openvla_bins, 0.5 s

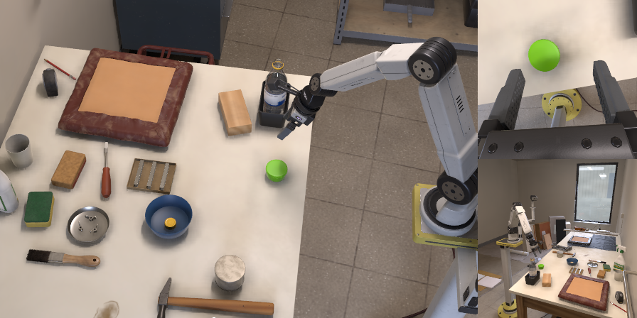R 123 -89 1895, -46 49 74, 25 -73 64, 65. Camera 1626, 2 -60 -80

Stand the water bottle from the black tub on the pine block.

133 41 121 134 151 156 199
